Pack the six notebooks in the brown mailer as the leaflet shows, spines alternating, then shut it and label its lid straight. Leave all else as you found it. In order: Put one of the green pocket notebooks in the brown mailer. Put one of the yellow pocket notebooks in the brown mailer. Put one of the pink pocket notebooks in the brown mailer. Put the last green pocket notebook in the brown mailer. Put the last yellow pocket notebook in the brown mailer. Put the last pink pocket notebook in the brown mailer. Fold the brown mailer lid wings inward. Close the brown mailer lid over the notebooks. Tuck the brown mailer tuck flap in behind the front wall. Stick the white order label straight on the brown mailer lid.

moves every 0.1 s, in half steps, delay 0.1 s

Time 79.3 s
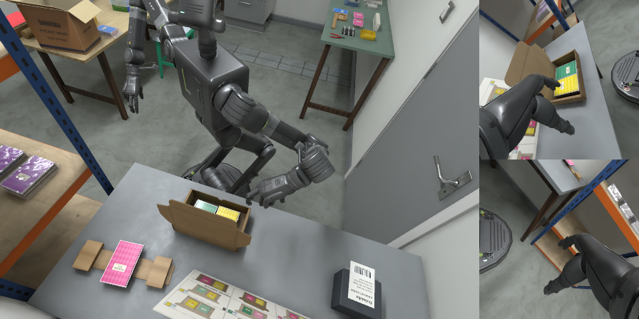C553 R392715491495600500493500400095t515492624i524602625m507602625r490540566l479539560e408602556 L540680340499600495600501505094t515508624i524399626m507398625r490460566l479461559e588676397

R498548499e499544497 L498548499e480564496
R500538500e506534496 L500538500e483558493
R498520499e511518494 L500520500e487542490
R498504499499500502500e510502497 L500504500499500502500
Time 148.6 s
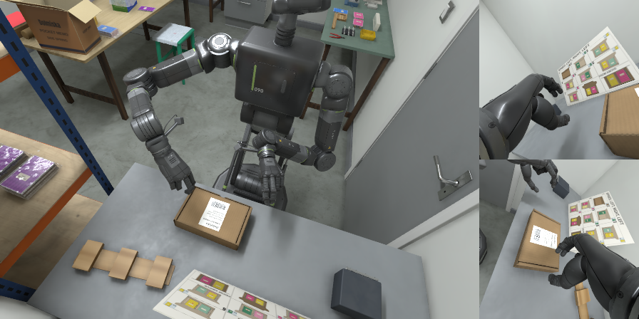C553 R470679353497600495578499437050t515514625i524579626m507579625r490540566l479539560e424645439 L542683345506567426494575566049t515485624i524421625m506421625r490460566l478461560e609702408

hold
hold
hold
hold
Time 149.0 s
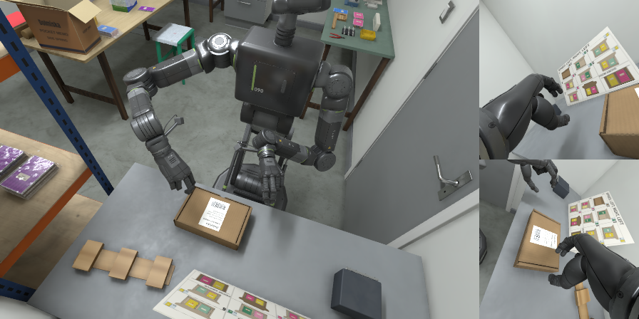C553 R470679353497600495578499437050t515514625i524579626m507579625r490540566l479539560e424645439 L542683345506567426494575566049t515485624i524421625m506421625r490460566l478461560e609702408

hold
hold
hold
hold
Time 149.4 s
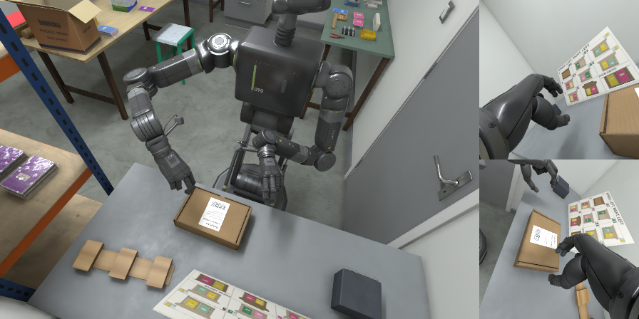C553 R470679353497600495578499437050t515514625i524579626m507579625r490540566l479539560e424645439 L542683345506567426494575566049t515485624i524421625m506421625r490460566l478461560e609702408

done
